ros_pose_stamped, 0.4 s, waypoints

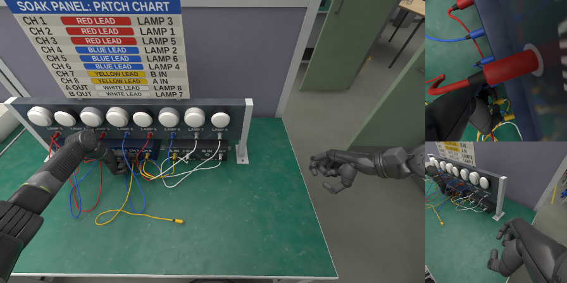R 349 -279 1028, -20 46 -86, 95 31 -6, 13, tips 17 27 106, 17 67 108, 6 44 74, -10 40 66, -21 39 59. L 563 314 837, 32 -82 -47, 10 -47 88, 0, tips 16 -36 106, 19 -56 108, 6 -45 63, -10 -44 56, -22 -42 51. Base. Head 0 47. Camera 70 0 1485, 68 0 -73, 0 -100 0
right_pose: {position: {x: 0.3487, y: -0.2794, z: 1.0278}, orientation: {x: -0.574, y: -0.776, z: -0.130, w: 0.227}}
right_gripper: {position: 0.0130}
right_thumb: {thumb_x: 0.0174, thumb_y: 0.0273, thumb_z: 0.1061}
right_index: {index_x: 0.0174, index_y: 0.0668, index_z: 0.1079}
right_middle: {middle_x: 0.0064, middle_y: 0.0438, middle_z: 0.0738}
right_ring: {ring_x: -0.0097, ring_y: 0.0404, ring_z: 0.0657}
right_little: {little_x: -0.0210, little_y: 0.0393, little_z: 0.0592}
left_pose: {position: {x: 0.5630, y: 0.3140, z: 0.8372}, orientation: {x: 0.849, y: 0.128, z: 0.112, w: 0.501}}
left_gripper: {position: 0.0000}
left_thumb: {thumb_x: 0.0165, thumb_y: -0.0359, thumb_z: 0.1058}
left_index: {index_x: 0.0190, index_y: -0.0559, index_z: 0.1079}
left_middle: {middle_x: 0.0062, middle_y: -0.0447, middle_z: 0.0627}
left_ring: {ring_x: -0.0105, ring_y: -0.0436, ring_z: 0.0560}
left_little: {little_x: -0.0220, little_y: -0.0418, little_z: 0.0509}
base: {forward: 0.0000, left: 0.0000, turn_left: 0.000}
head: {pan: 0.001, tilt: 0.821}

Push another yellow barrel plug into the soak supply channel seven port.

right_pose: {position: {x: 0.3490, y: -0.2797, z: 1.0276}, orientation: {x: -0.575, y: -0.775, z: -0.131, w: 0.226}}
right_gripper: {position: 0.0129}
right_index: {index_x: 0.0171, index_y: 0.0673, index_z: 0.1079}
right_middle: {middle_x: 0.0064, middle_y: 0.0438, middle_z: 0.0732}
right_ring: {ring_x: -0.0097, ring_y: 0.0414, ring_z: 0.0656}
right_little: {little_x: -0.0214, little_y: 0.0393, little_z: 0.0586}
left_pose: {position: {x: 0.5715, y: 0.3141, z: 0.8405}, orientation: {x: 0.844, y: 0.140, z: 0.140, w: 0.497}}
left_thumb: {thumb_x: 0.0199, thumb_y: -0.0562, thumb_z: 0.0930}
left_index: {index_x: 0.0226, index_y: -0.0367, index_z: 0.0939}
left_middle: {middle_x: 0.0062, middle_y: -0.0447, middle_z: 0.0628}
left_ring: {ring_x: -0.0100, ring_y: -0.0435, ring_z: 0.0553}
left_little: {little_x: -0.0222, little_y: -0.0415, little_z: 0.0511}
base: {forward: 0.0008, left: 0.0001, turn_left: 0.000}
